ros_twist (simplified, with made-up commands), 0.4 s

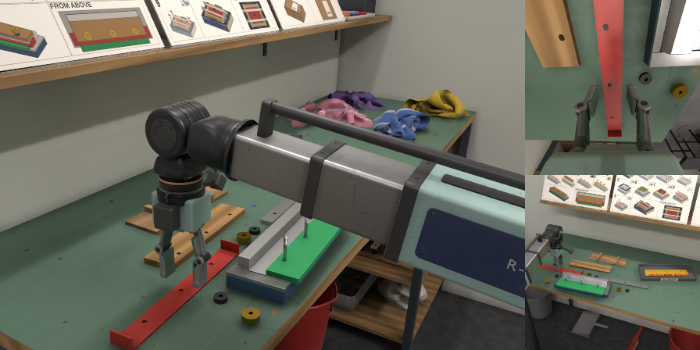R 682 26 38, 0 0 -100, -100 -8 0, 47. Base. Camera 235 565 469, 47 -81 -36, -86 -51 3

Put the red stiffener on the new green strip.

twist: {linear: {x: 0.000, y: 0.000, z: -0.043}, angular: {x: 0.00, y: 0.00, z: 0.00}}
gripper: {position: 0.047}
cmd_vel: {linear: {x: 0.000, y: 0.000}, angular: {z: 0.000}}
